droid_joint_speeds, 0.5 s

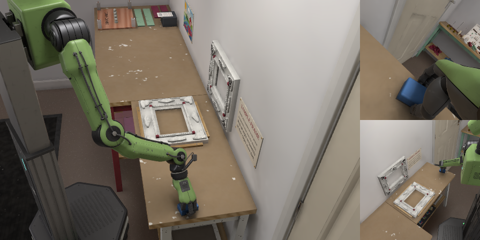R joints -6 36 61 -64 104, 282 -593 18, -1 1 -100, -23 -97 -1, 38, tips 15 20 124, 23 73 125, 7 73 125, -10 40 62. Torso joints 889. Base. Camera -274 -1227 1171, 47 60 -64, 80 -60 3

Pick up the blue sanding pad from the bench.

[-0.20, 0.10, 0.41, -0.17, 0.01, 0.76, 0.000, 0.000, 0.000, 0.000, 0.000, 0.000, 0.000, 0.000, 0.000, 0.000, 0.002, -0.006, 0.000, 0.000, 0.000, 0.000]
